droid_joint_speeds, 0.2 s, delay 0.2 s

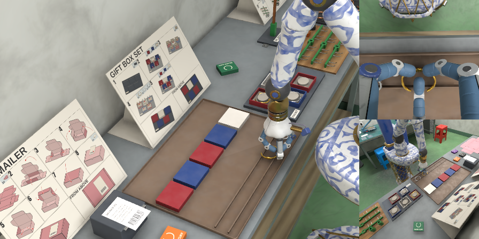R joints -8 34 1 136 -1 13 -49, 348 47 25, -7 0 -100, 52 85 -4, 14, tips 0 -15 132, 13 7 133, -13 7 133. Torso joints 531. Base. Camera -44 1222 1172, 42 -65 -63, -86 -50 -6

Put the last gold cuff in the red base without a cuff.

[0.01, 0.13, 0.00, -0.04, -0.01, -0.09, -0.01, 0.90, 0.000, 0.000, 0.000, 0.000, 0.000, 0.000, 0.000, 0.000, 0.000, 0.000, 0.000, 0.000, 0.00]
